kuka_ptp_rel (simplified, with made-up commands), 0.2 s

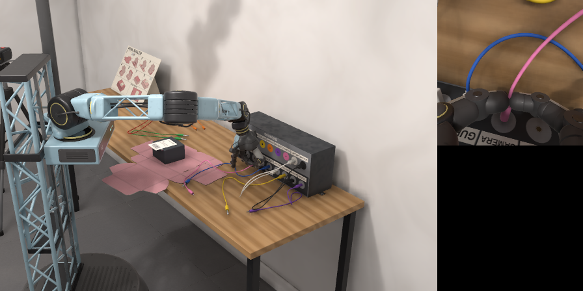R joints 32 78 70 102 -99 60 -58, 792 167 38, 30 4 -95, -65 74 -17, 0, tips 0 -13 157, 30 107 170, 0 8 159, -30 101 174. Torso joints 538. Base. Camera 612 -1929 1112, 1 91 -42, 100 -1 0

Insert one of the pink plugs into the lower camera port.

PTP_REL {A1 -0.66, A2 0.16, A3 -0.12, A4 -0.95, A5 0.26, A6 -0.03, A7 -0.34}
GRIP(0.3)
SET_index({index_x 0.0, index_y -1.0, index_z 0.7})
SET_ring({ring_x 0.0, ring_y -1.2, ring_z 0.1})
